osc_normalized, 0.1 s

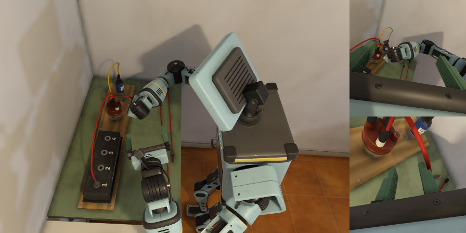R 527 -329 201, 33 -71 -62, -30 -70 65, 38. L 406 100 534, 21 -97 -7, -96 -22 20, 110. Base. Camera 359 615 1266, -5 -63 -77, -100 -2 9

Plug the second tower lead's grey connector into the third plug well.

[-0.058, -0.079, 0.078, -0.068, 0.154, 0.088, 0.31, 0.000, 0.000, 0.000, 0.000, 0.000, 0.000, -1.00, 0.000, 0.000, 0.000]
